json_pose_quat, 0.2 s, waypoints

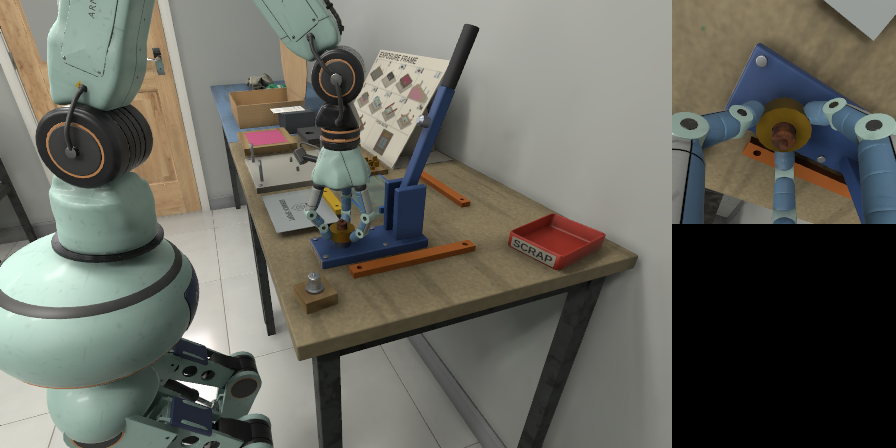R 313 -125 48, 0 0 -100, 100 2 0, 36, tips 0 -26 146, 22 13 146, -22 13 146. Base. Camera 117 -672 374, 28 83 -48, 94 -33 -3
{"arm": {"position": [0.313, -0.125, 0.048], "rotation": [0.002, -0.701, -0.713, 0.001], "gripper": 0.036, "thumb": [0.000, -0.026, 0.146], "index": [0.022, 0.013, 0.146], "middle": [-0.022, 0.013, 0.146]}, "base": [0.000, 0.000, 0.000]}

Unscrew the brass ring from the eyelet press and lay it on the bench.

{"arm": {"position": [0.312, -0.125, 0.049], "rotation": [0.004, -0.491, -0.871, -0.001], "gripper": 0.021, "thumb": [0.000, 0.004, 0.130], "index": [-0.013, -0.008, 0.121], "middle": [0.013, -0.007, 0.121]}}
